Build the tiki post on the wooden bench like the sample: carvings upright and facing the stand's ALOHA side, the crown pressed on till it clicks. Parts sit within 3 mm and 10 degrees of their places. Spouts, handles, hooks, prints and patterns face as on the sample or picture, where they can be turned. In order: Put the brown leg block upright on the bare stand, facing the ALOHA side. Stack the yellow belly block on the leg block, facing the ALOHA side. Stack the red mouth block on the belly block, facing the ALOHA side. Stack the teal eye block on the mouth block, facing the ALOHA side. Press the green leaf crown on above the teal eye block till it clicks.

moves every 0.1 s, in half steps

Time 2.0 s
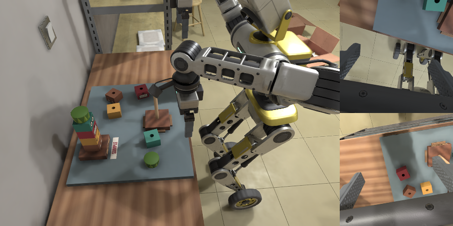C546 R509604456500600500512500401110e535564522 L507630366500600500487500599110e573577336

hold
B500500504
B500500514
B500500527
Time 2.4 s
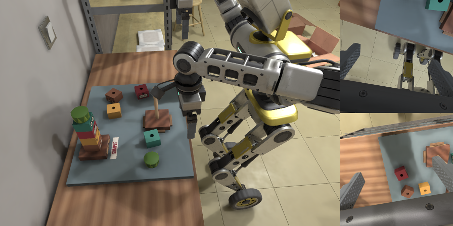C546 R509604454500600500514500401110e533564521 L509630364500600500485500599110e575577336

L501500498 B500500541
R501500498 B500500553
L501500498 B500500562
R501500498 L503500499 B500500568
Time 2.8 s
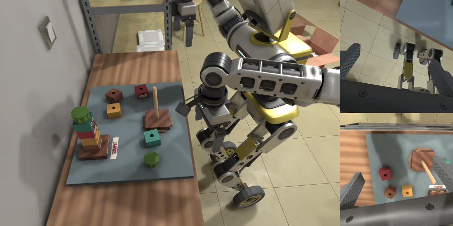C546 R509604441500600500529500404110e523564511 L522630352500600500471500596110e592577334

L503500499 B500500573
B500500575
B500500574
B500500570
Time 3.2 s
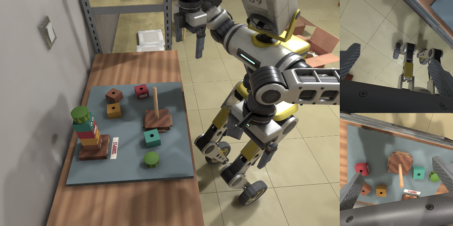C546 R513604423500600500549500413110e511564493 L546630339500600500450500587110e618577337

R500500500 B500500564
B500500555
B500500544
L497500501 B500500532
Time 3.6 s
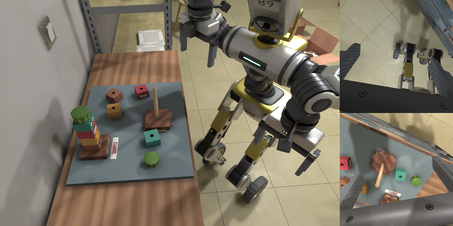C546 R519604408500600500564500423110e505564479 L566630332500600500435500576110e637577342

B500500519
R499500502
L497500501
hold
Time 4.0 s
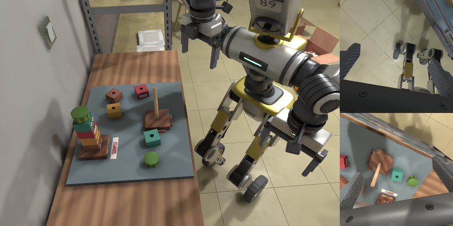C546 R520604407500600500566500425110e504564476 L568630332500600500434500575110e640577344

hold
R500500500
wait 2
R496502503500506500494
R491506504501512498487
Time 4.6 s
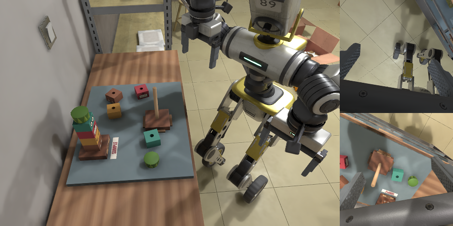C546 R519605407500600500565500424104e504564476 L568630331500600500434500575110e640577344

R483512507501524498500
R477516510501536498494
R468520515502548496500
R461524518502556496493e495502527
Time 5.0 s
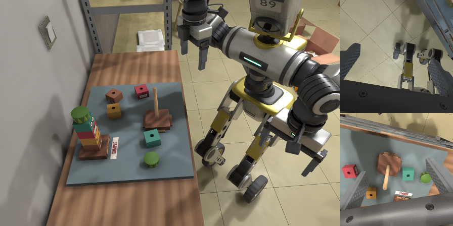C546 R514608409502600501543500410091e502565479 L568630331500600500434500575110e640577344

R459528519502560496500e497502528
R459528519500562496494e488510528
R456528520501562494500e473522527
R456528520501562494500e470528527
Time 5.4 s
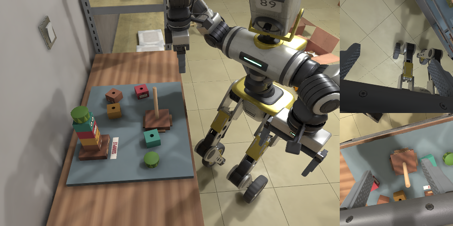C546 R505614414506600500499500400078e499567485 L568630331500600500434500575110e640577344

R457528518500564496500e470530527
R457528518499564497500e474530529
R455528517497562496500e475532532
R455528517497562496500e477532531
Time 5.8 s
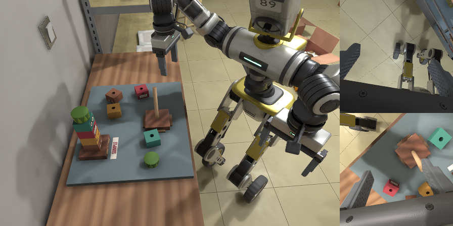C546 R496620418508600495453500412078e493574492 L568630331500600500434500575110e640577344

R455528517497564496500e484526532
R455528517497564496500e484530532
R457528518497562496500e484532532
R455528517495562497500e482536531
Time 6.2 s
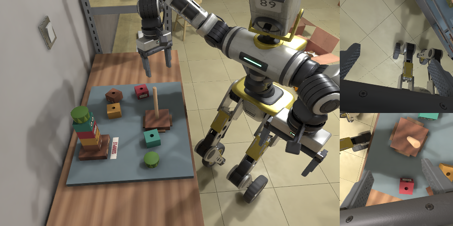C546 R486626422508599489418500443078e489581499 L568630332500600500434500575110e640577344

R455526517494564499500e488532532
R455528517496564498500e490532529
R453528516496564498500e489532526
R452528518496562500500
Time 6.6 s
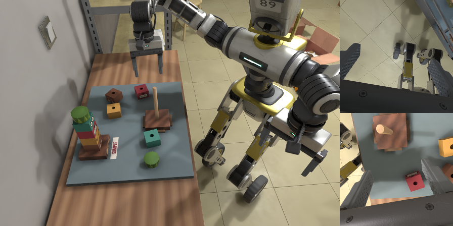C546 R477632425503599484402500482078e487588505 L568630332500600500434500575110e640577344

R452528518495562502500
R452528518495564502500e493530521
R451528520495564502500
R451528520496562503500
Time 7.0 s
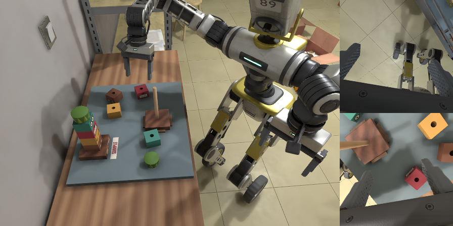C546 R465639429493598480406500534078e485594510 L568630331500600500434500575110e640577344

R453526521496562503500e494526512
R453526521496564503500e495522511
R451528522496564503500e495520506
R453528521495564504500e494520504
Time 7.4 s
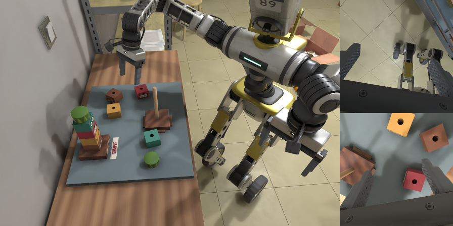C546 R455644434482597484432500574078e484598512 L568630332500600500434500575110e640577344

R452528523497564505500
R452528523497562505500
R454528524498562504500
R454528524500564504500e489514486
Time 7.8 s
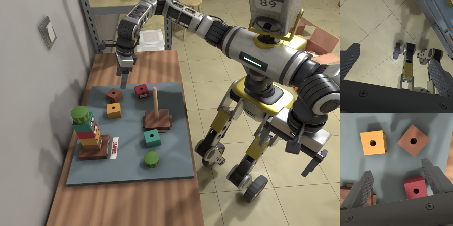C546 R445651439473596492473500596078e483601512 L568630332500600500434500575110e640577344

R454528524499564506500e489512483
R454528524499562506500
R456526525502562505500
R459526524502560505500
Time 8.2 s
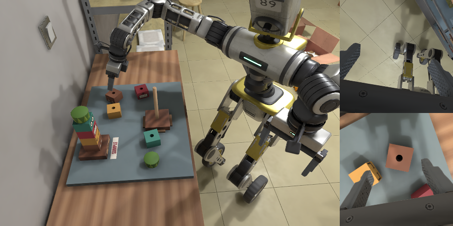C546 R435657445469595507520500598078e481602507 L568630332500600500434500575110e640577344

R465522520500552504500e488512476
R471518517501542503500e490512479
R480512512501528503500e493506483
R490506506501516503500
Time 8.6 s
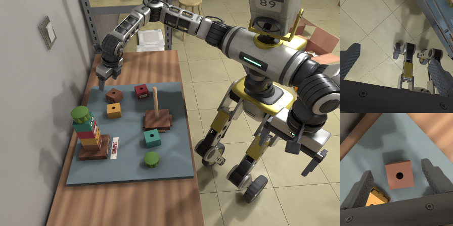C546 R429661448471594517550500587078e479604502 L568630331500600500434500575110e640577344

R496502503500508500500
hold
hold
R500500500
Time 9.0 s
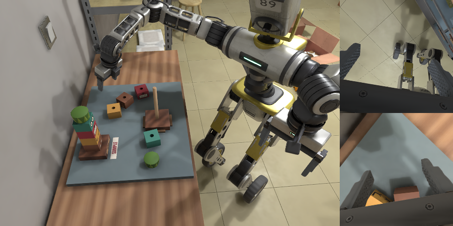C546 R428661449471594518553500585078e479604502 L568630331500600500434500575110e640577344

hold
R500500500500498500500
R502500496500492500500
R505500494500484500500
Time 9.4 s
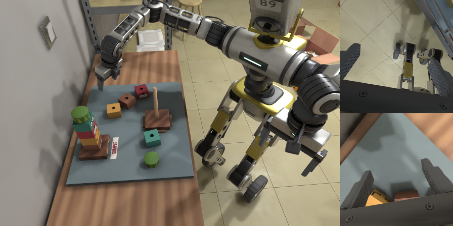C546 R428661448471594517551500586078e479604502 L568630331500600500434500575110e640577344

R507500490500472500500
R511500488500460500500
R515500483500450500500
R517500480499444502500
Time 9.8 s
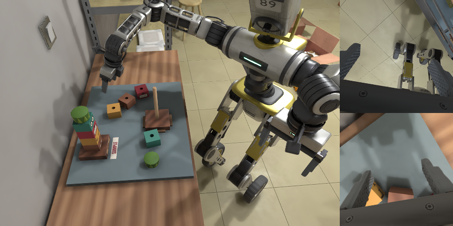C546 R431661445467594509525500597078e479605506 L568630332500600500434500575110e640577344

R518500478500440500500
R518500478500440500500
R520500479500440500500
R521500481500440500500e509504522
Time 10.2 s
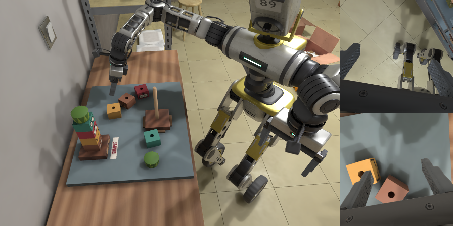C546 R434661441466594495486500599078e481608511 L568630331500600500434500575110e640577344

R522500480500440500500
R522500480500440500500
R522502480500440500500
R521500481500444500500
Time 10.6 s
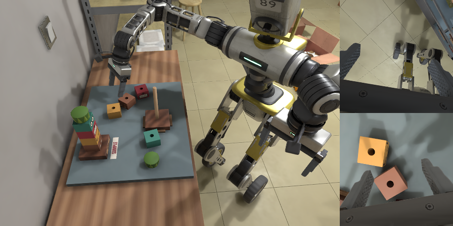C546 R439661436472594479440500580078e482609515 L568630331500600500434500575110e640577344

R517500484500454500500
R513500489500464500500
R508500493500476500500
R505500496500488500500
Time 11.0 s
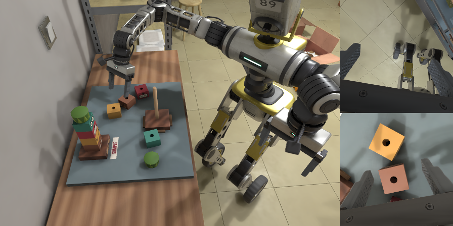C546 R442661434479594473420500560078e482610515 L568630332500600500434500575110e640577344

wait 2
R500500500500500500500
hold
R504500502
R508500506
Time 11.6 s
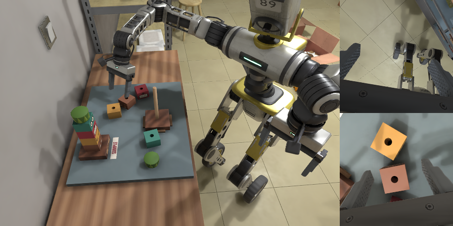C546 R443661434480594472419500558078e482611515 L568630331500600500434500575110e640577344

R519502512
R530508520
R532518521
R522528514
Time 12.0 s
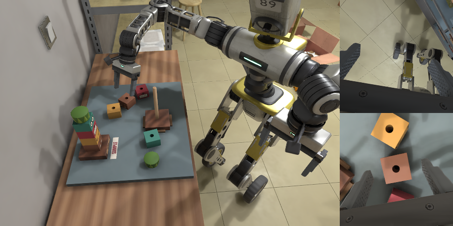C546 R448663437479594472419500559078e484613520 L568630332500600500434500575110e640577344

R512538506
R505544503
R501538503
R500524500
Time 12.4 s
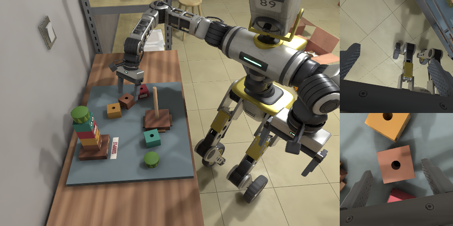C546 R450671438480594472419500559078e485615521 L568630332500600500434500575110e640577344

R500514500500500500460
R500508500500500500460
R500504500501500498460e499494497
R500504500501500498490e499494497
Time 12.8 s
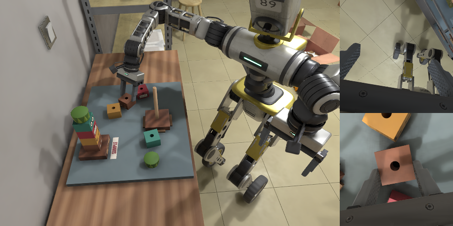C546 R450673438480594472419500559052e485615521 L568630332500600500434500575110e640577344

R500504500500500500490e500498500
R500504500500500500490
hold
hold
hold
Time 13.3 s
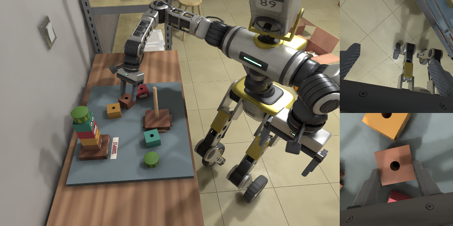C546 R450673438480594472419500559052e485615521 L568630332500600500434500575110e640577344

R500494500
R500480500501498498500
R500458500500490500500
R503442499500482500500
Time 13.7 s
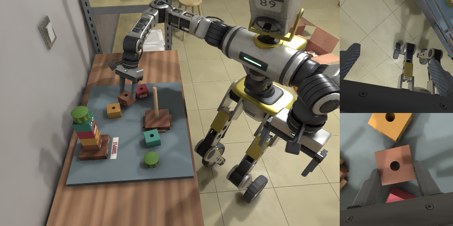C546 R450667438481594471416500554052e485614521 L568630331500600500434500575110e640577344

R507428495500470500500
R514424487500456500500
R521424477498446499500
R526428471498442499500e493472478
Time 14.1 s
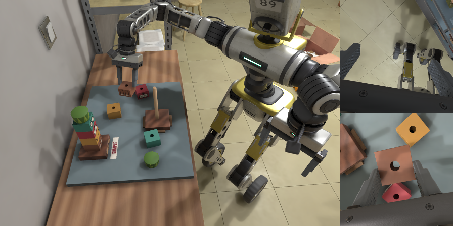C546 R453651435492594466403501523052e485611520 L568630332500600500434500575110e640577344

R531434466497440501500e492466471
R534438464497440501500
R534444464498440499500
R534448464498440499500
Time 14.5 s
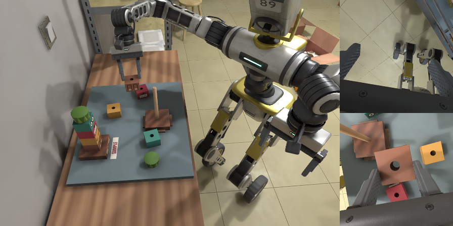C546 R461638427508593465402501479052e482604512 L568630332500600500434500575110e640577344

R533452465498440499500
R533454465497440501500
R533456465498440499500
R535460466500440500500
